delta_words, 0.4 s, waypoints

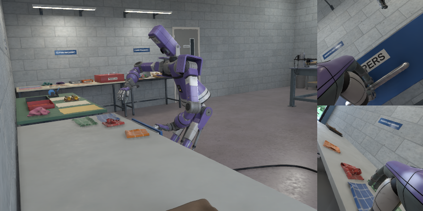R -307 334 2129, -14 90 -42, -29 -44 -85, 62, tips 15 8 124, 21 85 126, 4 85 125, -13 86 121. L -79 597 1979, -69 62 -38, 54 79 30, 0, tips 16 -42 122, 22 -56 124, 4 -55 124, -13 -58 121. Base. Camera 1257, -1 18 98, 100 5 0

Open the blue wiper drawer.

R right 0 open 1t500500500i500499500m500500500r500499500 L right 12 up 2 away 8 tipaway 0t504474486i499514494m500506497r501504498 B500500500
